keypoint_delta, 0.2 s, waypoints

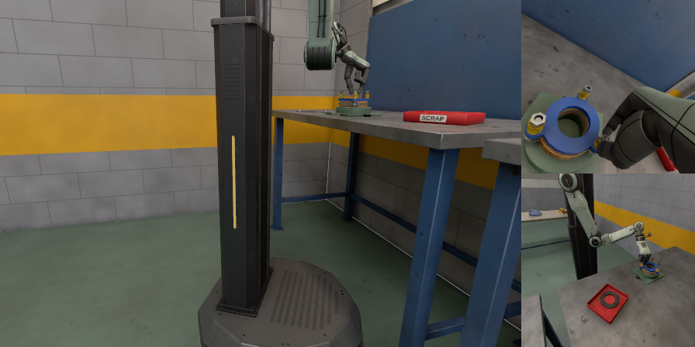R 422 -31 1341, 1 100 1, 100 -1 -4, 3, tips 20 40 148, 21 71 150, 8 54 75, -13 52 68. Base. Camera 942, 0 26 97, 100 -1 0

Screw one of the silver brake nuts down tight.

R500501499497499484501500509t499497499i500503499m500499502r500499500 B500500500
